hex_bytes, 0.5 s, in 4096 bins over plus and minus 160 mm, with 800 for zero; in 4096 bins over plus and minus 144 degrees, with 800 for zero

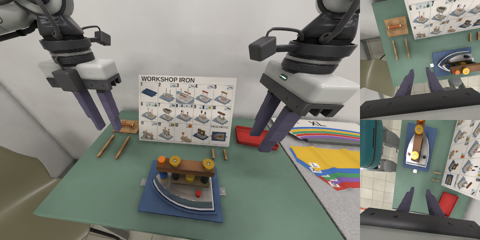R 198 222 200, 0 100 0, 7 0 100, 40. L -199 223 251, 0 100 0, 99 0 -12, 40. Base. Camera 443, 0 63 78, 100 0 0

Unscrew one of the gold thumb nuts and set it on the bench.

C7C6938447FF8008C7B0E800800800800800800AF5800800800
